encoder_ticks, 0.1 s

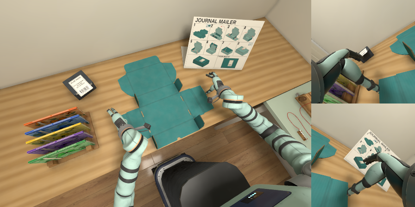R joints 30 34 -22 117 26 -101 93, 553 -244 128, 39 -4 -92, 84 -40 37, 81, tips 14 -11 103, 18 89 104, 3 90 105. L joints 27 30 -14 116 25 -96 83, 558 262 129, 39 2 -92, -84 -38 -37, 81, tips 15 11 103, 18 -89 104, 3 -90 105. Torso joints 247. Base. Camera 345 229 774, 30 -22 -93, -41 -91 9
2385,2437,1801,3376,2346,895,3106,81,14,-11,103,18,89,104,3,90,105,2352,2393,1884,3367,2328,950,2988,81,15,11,103,18,-89,104,3,-90,105,247,0,0,2048

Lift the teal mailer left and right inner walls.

2363,2475,1793,3363,2334,952,3109,81,13,-11,103,18,89,104,3,90,105,2327,2420,1885,3351,2317,1007,2981,81,13,10,103,18,-89,104,3,-90,105,248,0,0,2048
